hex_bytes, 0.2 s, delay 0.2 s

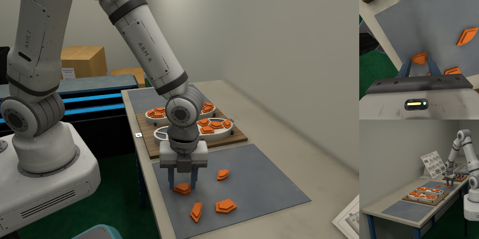R 15 442 438, 0 100 0, 100 0 4, 44. Base. Camera 456, 1 50 87, 100 -2 0

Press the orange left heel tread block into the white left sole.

7FB7FF807800800800BF4800800800
